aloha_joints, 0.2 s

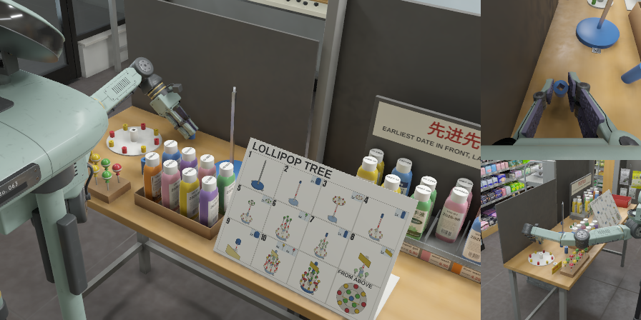R joints -43 82 72 40 62 93 86, 884 110 50, 8 -73 -68, -99 -11 0, 24. Torso joints 618. Base. Camera -383 -745 946, 74 39 -55, 49 -87 4
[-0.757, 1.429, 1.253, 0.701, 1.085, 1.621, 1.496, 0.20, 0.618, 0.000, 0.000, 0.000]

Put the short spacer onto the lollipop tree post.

[-0.802, 1.466, 1.233, 0.836, 1.064, 1.612, 1.361, 0.14, 0.618, 0.000, 0.000, 0.000]
